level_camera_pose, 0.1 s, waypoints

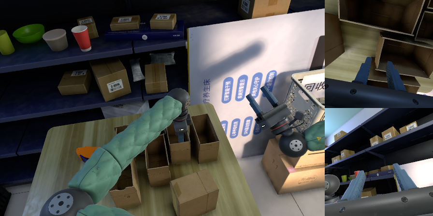R 290 559 628, -45 -50 74, 85 -1 52, 62. L 8 772 627, 0 100 0, -10 0 99, 33. Camera 979, -6 69 72, 100 9 0
R573640407455450574585499552062 L502693407500600500490500599033

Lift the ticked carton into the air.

R572640407454450574585500553062 L502710407500600500490500600033
